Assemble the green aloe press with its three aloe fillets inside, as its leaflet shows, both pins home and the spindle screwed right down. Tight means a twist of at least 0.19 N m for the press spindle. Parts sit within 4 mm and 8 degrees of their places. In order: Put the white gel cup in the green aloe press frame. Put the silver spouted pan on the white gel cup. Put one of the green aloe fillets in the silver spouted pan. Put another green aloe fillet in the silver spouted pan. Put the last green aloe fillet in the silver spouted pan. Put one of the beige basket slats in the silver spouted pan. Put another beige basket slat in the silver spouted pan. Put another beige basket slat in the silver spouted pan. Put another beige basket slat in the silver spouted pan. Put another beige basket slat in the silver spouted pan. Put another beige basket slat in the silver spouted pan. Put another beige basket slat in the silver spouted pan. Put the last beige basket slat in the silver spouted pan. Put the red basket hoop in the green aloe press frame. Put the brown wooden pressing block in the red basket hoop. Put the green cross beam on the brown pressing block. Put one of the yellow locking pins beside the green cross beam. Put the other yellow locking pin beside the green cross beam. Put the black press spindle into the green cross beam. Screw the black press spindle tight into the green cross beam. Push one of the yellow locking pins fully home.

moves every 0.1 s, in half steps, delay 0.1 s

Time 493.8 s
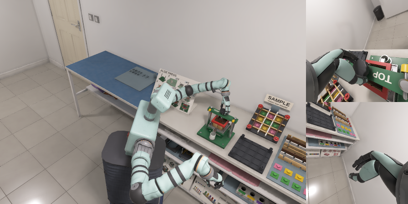C537 R580730390500600500600500493018t513524605i520554605m505554605e493718372 L642749555499600501465498594050t513492604i521429605m505429606e578738604

L498496499498396499500i499496500m500496500
L498496501498396499500t500501500i499500500
L498498501499396498500
L498498499499396498500
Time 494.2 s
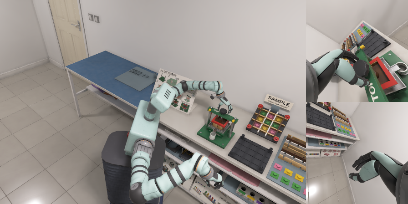C537 R580730389499600500600500493018t513524605i520554605m505554605e493718372 L642749555499600500408499540063t513499604i520423605m505422605e571732612

L498496501499394498500
L498496501500394500500
L498496499500394500500
L498496499502396499500
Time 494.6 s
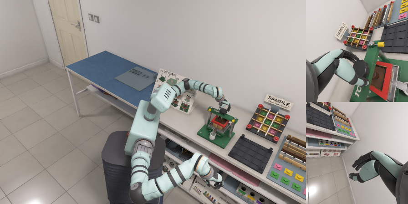C537 R580730389499600500600501493018t513524605i520554605m505554605e493718372 L642750554499600499408499462063t513498605i520423605m505423605e576724604

Re502496501 L498496499502396501500e525420411
L498496499502396501500e513400393
L496496501502400501500e502400378
L495494504502410501500e494412364
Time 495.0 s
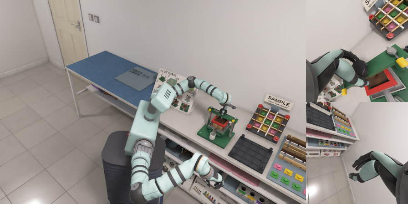C537 R580730389499600500600500493018t513524605i520554605m505554605e493718372 L642750554500600499462499407063t513498605i520423605m505423605e580706586

L497488505501422498500
L499486502501454496500
L499492502499486498500
hold
